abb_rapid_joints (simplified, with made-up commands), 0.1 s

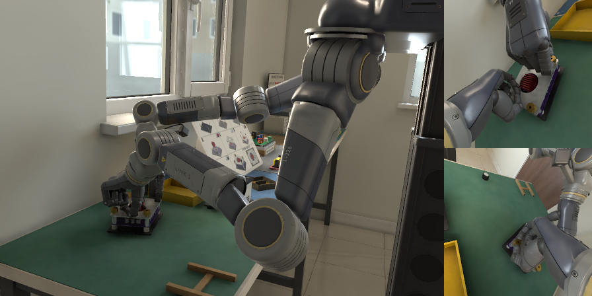R joints -17 71 -60 17 93 -87 -102, 512 106 43, 0 0 -100, -65 76 0, 3, tips 18 34 106, 18 60 108, 7 44 71, -10 40 63, -21 39 57. L joints 68 37 -80 98 36 -59 0, 522 215 38, 11 -3 -99, -94 33 -11, 0, tips 18 -41 104, 21 -51 106, 7 -45 63, -10 -43 56, -22 -42 51. Torso joints 536. Base. Camera 6 882 386, 38 -90 -21, -92 -40 5
T_ROB_R: MoveAbsJ [-17.2,71.4,-60.2,17.1,93.0,-87.4,-102.4], v10, fine, tool0;
T_ROB_R: g_MoveTo 2.9;
T_ROB_R: Set_thumb [18.1,33.8,106.1];
T_ROB_R: Set_index [18.2,59.8,108.3];
T_ROB_R: Set_middle [6.5,43.6,70.8];
T_ROB_R: Set_ring [-9.9,40.5,62.8];
T_ROB_R: Set_little [-21.0,39.0,57.4];
T_ROB_L: MoveAbsJ [67.6,36.6,-80.3,98.2,36.5,-58.9,0.3], v10, fine, tool0;
T_ROB_L: g_MoveTo 0.0;
T_ROB_L: Set_thumb [17.6,-40.6,103.6];
T_ROB_L: Set_index [21.0,-50.5,105.6];
T_ROB_L: Set_middle [6.6,-45.3,62.7];
T_ROB_L: Set_ring [-10.1,-42.7,56.0];
T_ROB_L: Set_little [-22.0,-42.1,50.7];
Set_torso [536.4];
Set_base [0.0,0.0,0.0];

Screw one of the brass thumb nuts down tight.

T_ROB_R: MoveAbsJ [-17.3,71.6,-60.1,16.6,93.1,-87.6,-102.7], v20, fine, tool0;
T_ROB_R: g_MoveTo 7.2;
T_ROB_R: Set_thumb [20.1,30.8,105.1];
T_ROB_R: Set_index [18.2,63.8,107.3];
T_ROB_R: Set_middle [6.5,43.6,70.9];
T_ROB_R: Set_ring [-10.0,40.4,62.9];
T_ROB_R: Set_little [-20.6,39.0,57.5];
T_ROB_L: MoveAbsJ [67.8,36.0,-81.1,96.7,36.1,-58.2,-0.5], v80, fine, tool0;
T_ROB_L: Set_thumb [18.2,-45.4,102.7];
T_ROB_L: Set_index [20.6,-45.1,104.0];
T_ROB_L: Set_middle [6.6,-44.8,63.4];
T_ROB_L: Set_ring [-10.4,-42.6,56.1];
T_ROB_L: Set_little [-21.7,-42.1,50.5];
Set_base [0.1,0.0,0.0];
